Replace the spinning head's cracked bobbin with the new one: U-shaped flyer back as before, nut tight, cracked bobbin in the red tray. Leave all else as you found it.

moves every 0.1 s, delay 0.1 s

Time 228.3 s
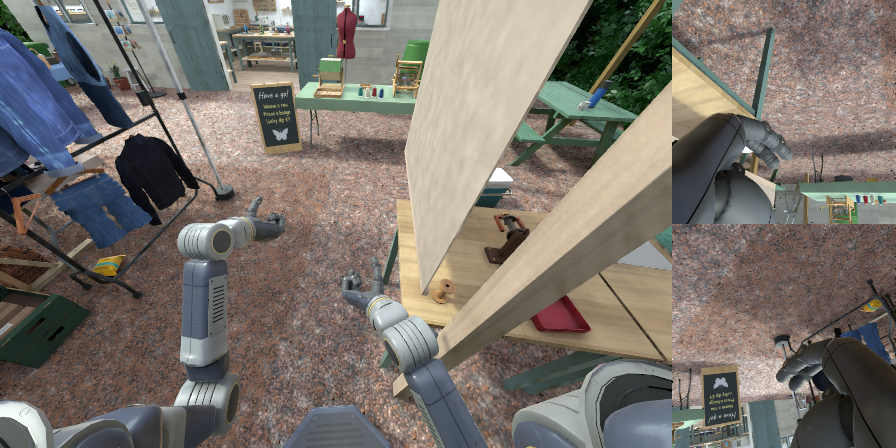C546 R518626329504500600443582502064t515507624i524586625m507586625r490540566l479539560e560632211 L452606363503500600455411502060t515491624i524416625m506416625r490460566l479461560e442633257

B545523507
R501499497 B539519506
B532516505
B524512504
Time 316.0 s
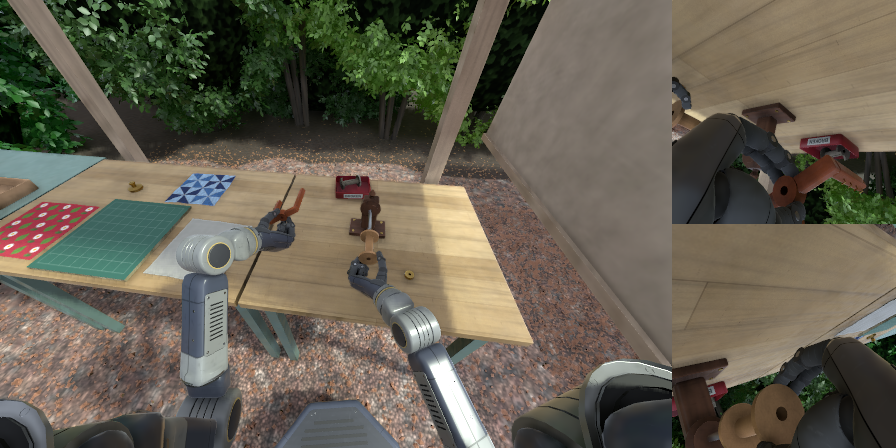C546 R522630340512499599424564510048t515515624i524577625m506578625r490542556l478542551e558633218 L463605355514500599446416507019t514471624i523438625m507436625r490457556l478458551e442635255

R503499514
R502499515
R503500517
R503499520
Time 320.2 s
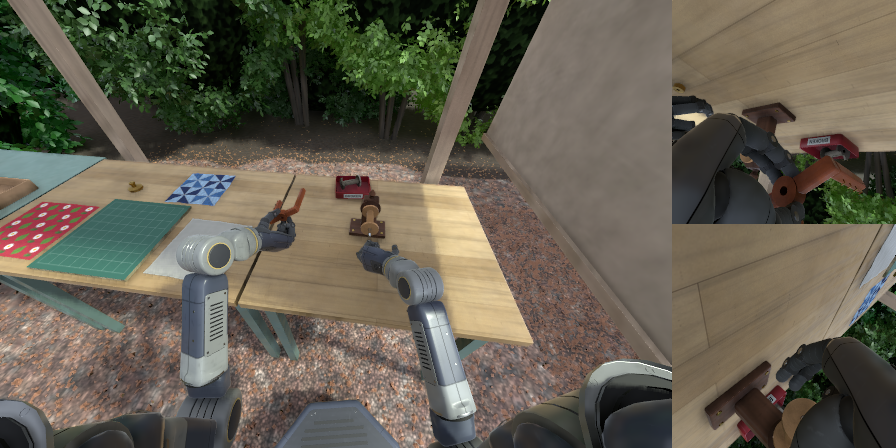C546 R533635351534538586410539518065t515507624i524586626m507587625r490540566l479539560e551638238 L463605355514500599446416507019t514471624i523438625m506436625r490457556l478458551e442635255

R510504497489510511500 L523507488501500505500
R511504497489510511500 L533509485501500507500
R511504497490510511500 L540510483501500509500
R510504498490510511500 L544511481501500510500
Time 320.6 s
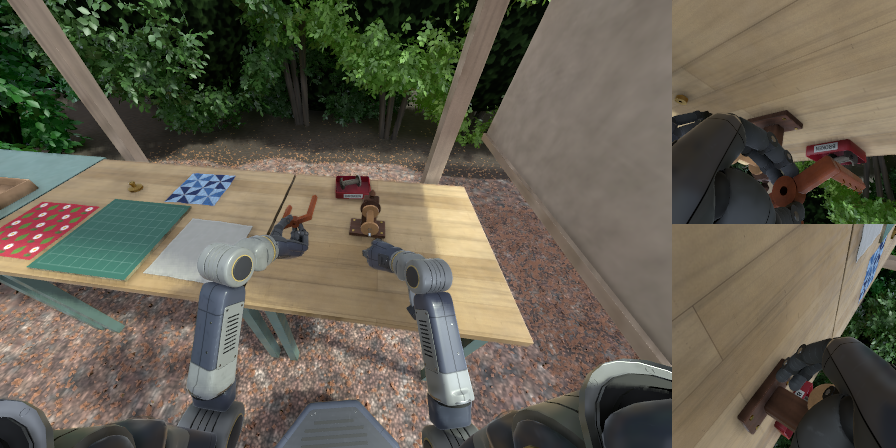C546 R538638349538558572408527527065t515507624i524586626m507587625r490540566l479539560e550638243 L473608350514500599453412506019t514471624i523438625m506436625r490457556l478458551e444636251

R511504498490510511500 L544512480502500510500t501485496
R511504498489510512500 L544513480502500510500t501483495i499507497m500510496
R511503498489510512500 L543515480501500510500t502480494i499508497m500511495
R511504497490510511500 L542518481501500510500i499509497
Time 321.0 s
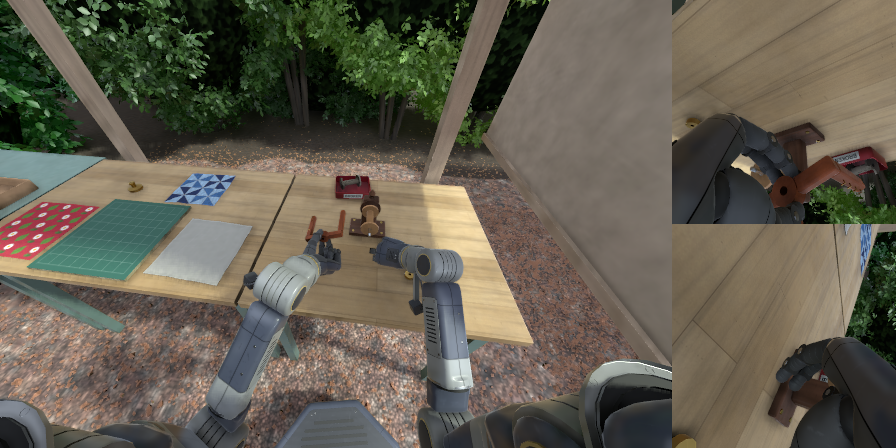C546 R543641348536575556409516538065t515507624i524586626m507587625r490540566l479539560e548637249 L493614342514500599467406504019t514471624i523439625m506436625r490457556l478458551e446637248

R511505497490510511500 L540521482501500510500
R511504498490510511500 L536522486501501510500
R512504498489510511500 L531522493502501508500
R511504498489509511500 L524519502501501506500
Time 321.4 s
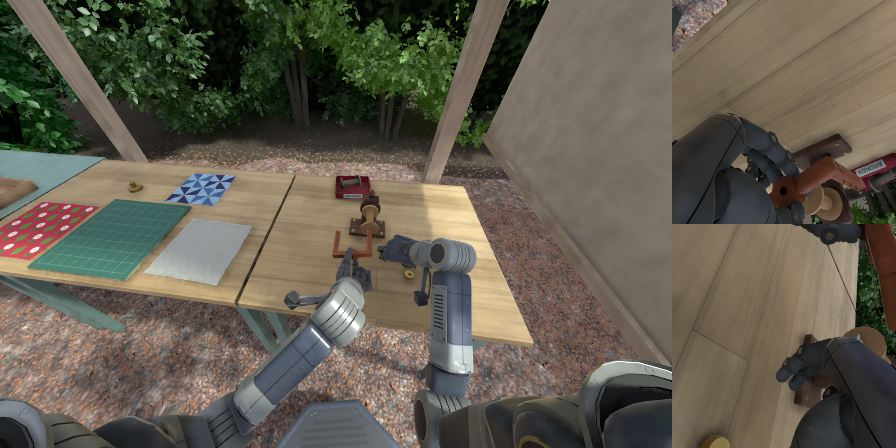C546 R548643347529588538414507551065t515507624i524586626m507587625r490540566l479539560e548636255 L510623335514500599483402503018t514471624i523439624m506436625r490457556l478458551e449636251

R511505498490510511500 L518513512501501504500
R511505498490510511500 L514508521501501502500
R511505498490510511500 L509504528500502501500t502481495i499507498m500510496
R511505497490510511500 L506501529500502500500t502479494i498508498m500511496
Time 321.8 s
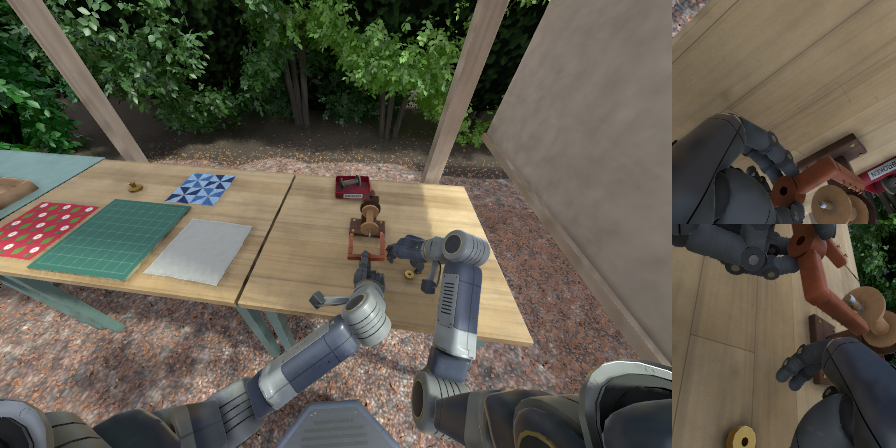C546 R552646345517597519422502562065t515507624i524586626m507587625r490540566l479539560e548635261 L520629340515499599489401500018t514471624i523439624m506436624r490457556l478458551e452634257

R511504497490509511500 L505500526
R509503498492507509500 L504500519i498509497
R506502498495505506500 L502500512500501500500t502483495i499508497m500510496
R503501498497503503500 L500499506t501487497i499506498m500509497
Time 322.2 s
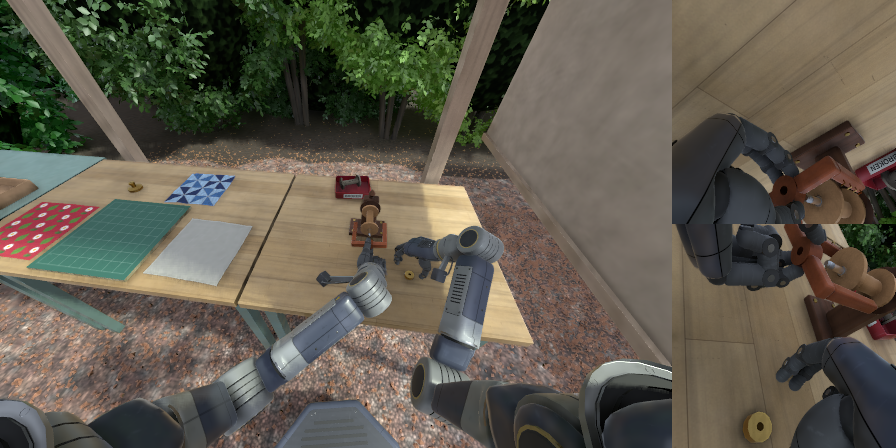C546 R556648344502600503431499572065t515507624i524586626m507587625r490540566l479539560e549634265 L522630351516499599490401501018t514471624i523438625m506436625r490457556l478458551e455631264

Lt501486496
hold
Lt502485496
hold
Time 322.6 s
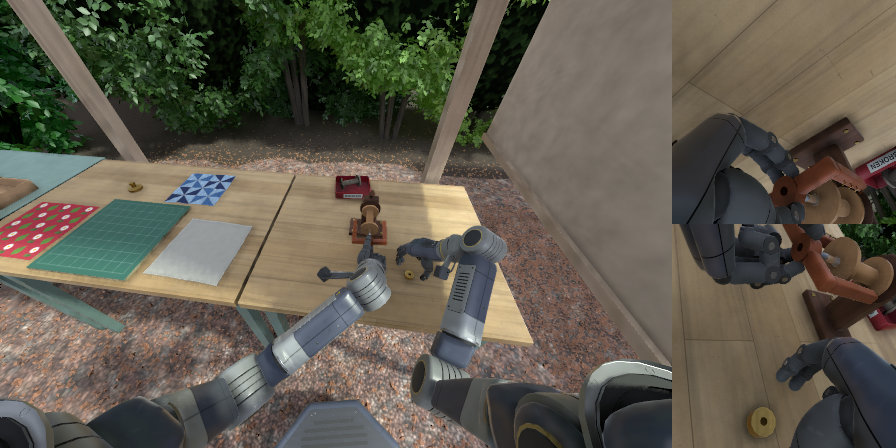C546 R557649344500600500433500574065t515507624i524586626m507587625r490540566l479539560e549633266 L523630353517499599490401501019t514471625i523439625m506436625r490457556l478458551e455631265

R500499499
hold
hold
hold
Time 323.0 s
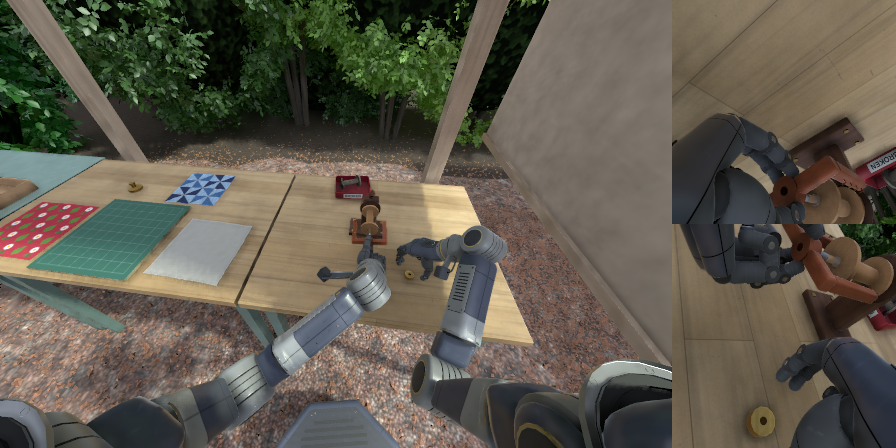C546 R558649344500600500433500574065t515507624i524586626m507587625r490540566l479539560e549633266 L523630353517499599490401501019t514471625i523439625m506436625r490457556l478458551e455631265

R499502499t500509500i499492500m500492500 L499500500501500500500
R499505499t500503500i499499500m500499500 L499500502
R499508499t500511500i499496500m500495500r500500498l500500499 L499499504502500500500
R499511499t500504500i500495500m500495500r500501500l500501500 L499498505
R499513499500501500500i500495500m500495500r500500501l500501500 L500499505
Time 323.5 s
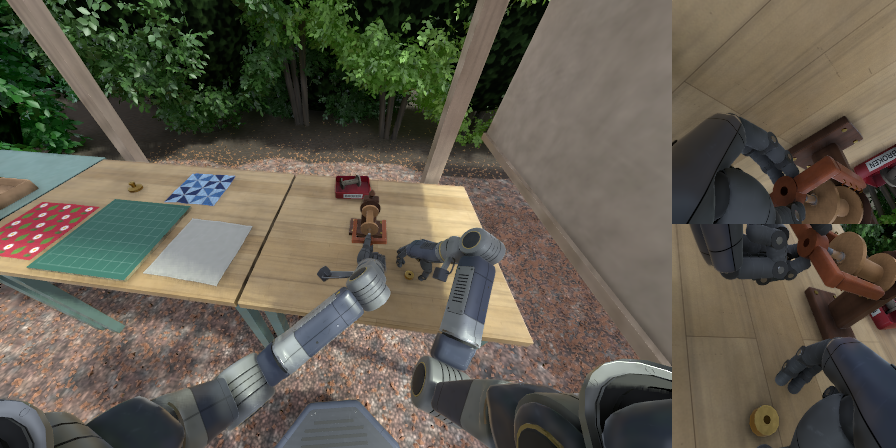C546 R557651344500600500433500574056t515513624i523583626m507583625r490540566l479539560e549634265 L523630354517497599490401499019t514471625i523439625m506436625r490457556l478458551e455631266

R500513499t500503500i500495500m500495500r500500501l500500501 L500499504
R500509499t500503500m500498500l500499500 L500499502
R500505500t501513498i500494499m500494499r500500497l500500498 L499499501
R499502499t500502500i500498500m500498500r500500499l501500500
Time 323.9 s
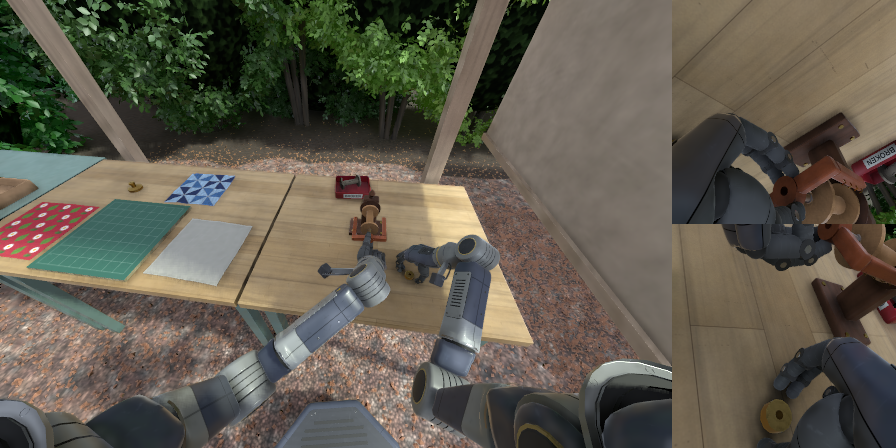C546 R558656344500600500433500575044t515518624i523577626m506577625r490540566l479539560e549635263 L523630357517497599490401499019t514471625i523439625m506436625r490457556l478458551e456630267

Rt500510498i500493499m500493499r500500498l501500498
Rt499494501i500501501m500501501r500500501l500500501
Ri500501500r500500501
hold
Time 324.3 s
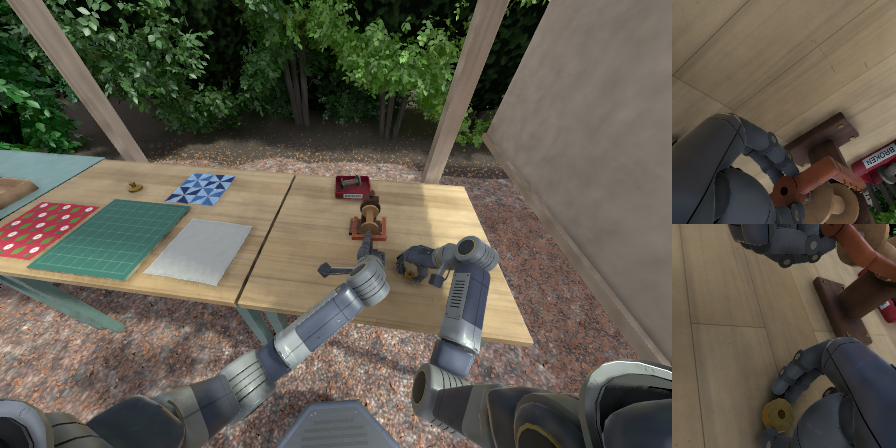C546 R557657344500600500433500575031t515526623i523571625m506572625r490540565l479539558e549635262 L523630357517497598490401499019t514471625i523439625m506436625r490457556l478458551e456630267

Rm500501500
hold
R499499499
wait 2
Rt500506500i500495500m500495500 L500500501
R499499500 L500499504
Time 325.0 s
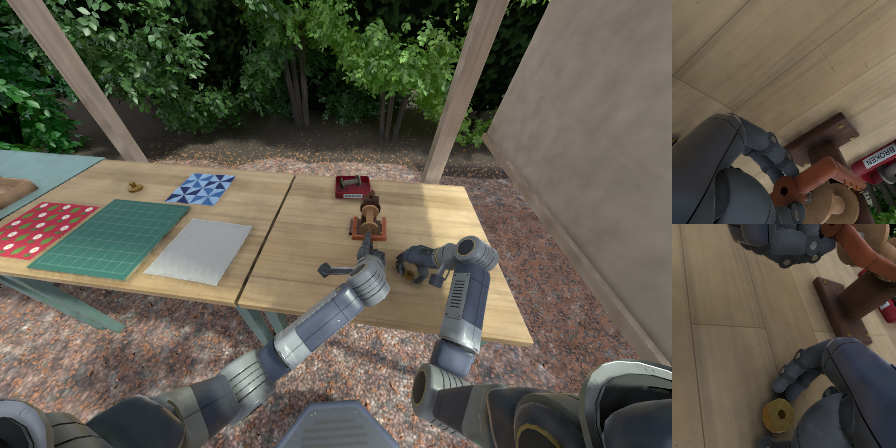C546 R557657344500600500433500575041t515519624i523574625m507574625r490540566l478539559e549635262 L523630357517497598490401499019t514471625i523439625m506436625r490457556l478458551e456630267

Rm500495500 L500499508
R499499499t500505500i500495500m500495500 L500499510
Rt500504500m500495500 L500499510
Rt500504500i500495500m500494500 L500499508
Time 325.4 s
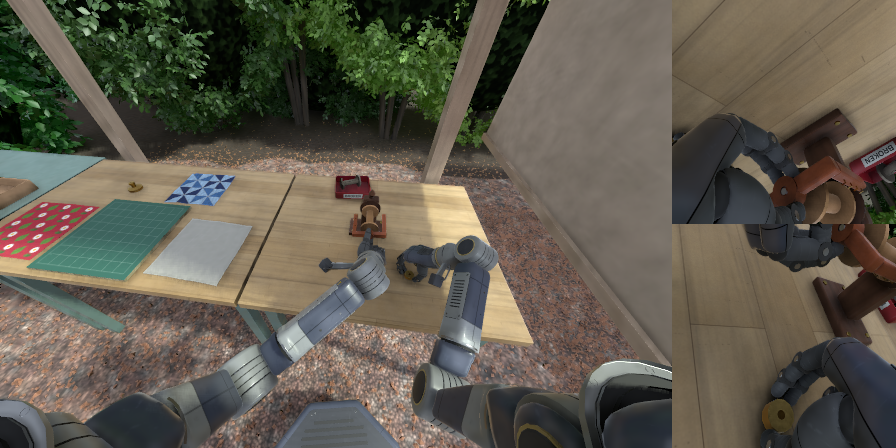C546 R557657344500600500433500575028t515526625i523568625m506568626r490540566l478539559e549635262 L523630361517497599490401499019t514471625i523439625m506436625r490457556l478458551e456629269

Rt500505500i500495500m500494500 L500499505
Rt500500499i500495500m500499500 L500500503
Rt500500499i500495500
Rt501507498i500498499m500496498 L499499500t502483495i499506498m499509496
